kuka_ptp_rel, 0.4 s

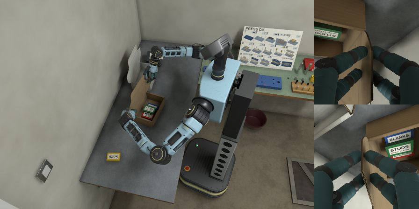R joints 54 34 -50 92 70 -83 -116, 544 -94 177, 16 40 -90, -94 34 -2, 1, tips 19 -12 132, 19 5 131, -19 11 132, -19 -6 131. L joints 35 58 -42 99 93 -55 -135, 537 198 152, 34 -63 -70, 90 44 4, 1, tips 18 11 132, 19 -6 131, -19 -14 131, -19 6 131. Torso joints 741. Base. Camera -102 936 1462, 30 -53 -79, -90 -43 -6

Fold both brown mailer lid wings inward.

R: PTP_REL {A1 -3.71, A2 1.82, A3 -0.86, A4 10.61, A5 -11.35, A6 1.34, A7 23.03}
R: GRIP(0.0)
R: SET_thumb({thumb_x 0.0, thumb_y 18.4, thumb_z -10.9})
R: SET_index({index_x 0.0, index_y -24.8, index_z -17.7})
R: SET_middle({middle_x 0.0, middle_y -25.0, middle_z -16.9})
R: SET_ring({ring_x 0.0, ring_y 21.7, ring_z -16.8})
L: PTP_REL {A1 -6.23, A2 4.84, A3 -0.88, A4 13.63, A5 -25.32, A6 10.31, A7 34.24}
L: GRIP(0.1)
L: SET_thumb({thumb_x 0.0, thumb_y -19.1, thumb_z -10.5})
L: SET_index({index_x 0.0, index_y 25.2, index_z -17.3})
L: SET_middle({middle_x 0.0, middle_y 27.4, middle_z -16.6})
L: SET_ring({ring_x 0.0, ring_y -24.6, ring_z -18.2})
